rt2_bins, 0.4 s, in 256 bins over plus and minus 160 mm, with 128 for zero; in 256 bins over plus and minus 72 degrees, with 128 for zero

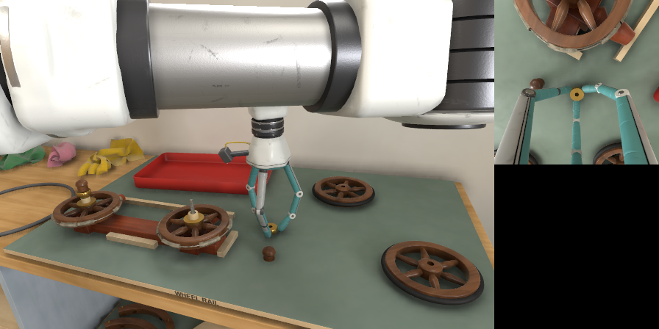R 490 -311 28, -1 0 -100, 100 -1 -1, 25, tips 0 -18 199, 17 9 199, -16 9 199. Base. Camera -73 -492 415, 86 34 -38, 35 -94 -6

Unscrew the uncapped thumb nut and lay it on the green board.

0 129 128 127 128 128 126 217 128 120 130 136 134 130 120 133 130 128 128 128
